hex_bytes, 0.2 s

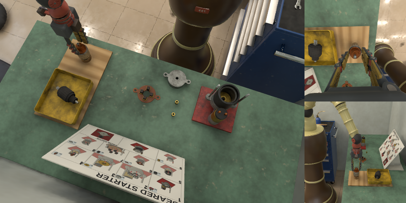R -285 782 462, -1 100 0, 31 0 95, 46. Base. Camera 1741, 1 96 28, 100 -1 0

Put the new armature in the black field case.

8057FB7FF800800800F4C800800800
